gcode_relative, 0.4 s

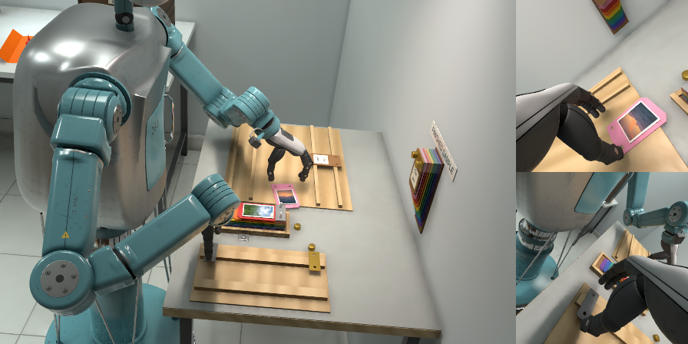R 302 -230 44, 0 1 -100, -1 100 1, 65, tips 15 7 125, 21 86 125, 4 87 126. L 463 50 37, 0 -1 -100, -98 -21 0, 65, tips 15 -7 125, 21 -87 125, 4 -87 125. Base. Camera 390 -1080 808, 0 83 -56, 100 5 7

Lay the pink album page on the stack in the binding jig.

T1 G91 G1 X0.0 Y0.0 Z0.0 A0.0 B0.0 C0.0 S64.9
T2 G91 G1 X0.9 Y-21.3 Z-0.5 A0.0 B0.0 C0.0 S65.3
